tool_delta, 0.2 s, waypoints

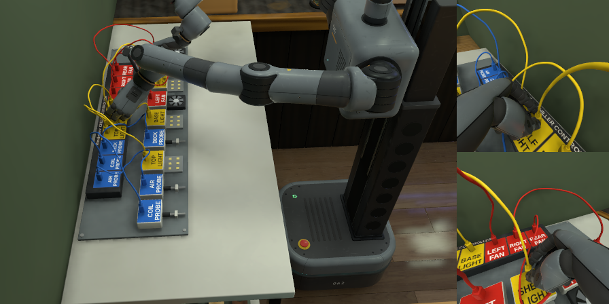R -243 973 1244, -28 80 -53, -81 10 58, 0, tips 15 41 123, 25 62 126, 6 47 121, -14 43 56. L -350 974 1052, -55 79 25, 30 -9 95, 0, tips 16 -41 123, 25 -62 127, 6 -44 121, -14 -43 56. Base. Camera 1040, 0 74 67, 100 0 0

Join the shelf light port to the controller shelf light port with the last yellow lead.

R498501505500499500500t510545469i497467484m500484489r500500501 L498500505500499500500t509454468i497535483m500516488r500500500 B500500500
